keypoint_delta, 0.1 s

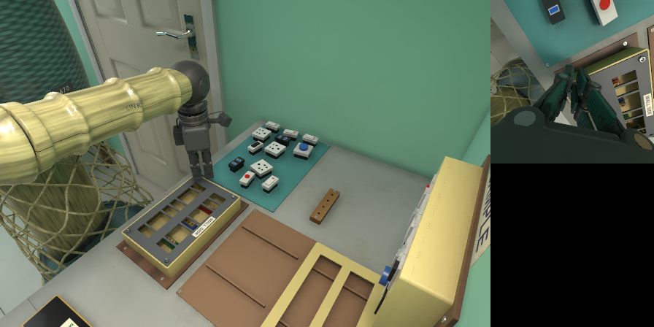R -125 480 555, -1 100 0, 18 0 -98, 8. Camera 1321, -2 64 77, 100 4 0

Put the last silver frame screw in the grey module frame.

R498502493512500490491500506
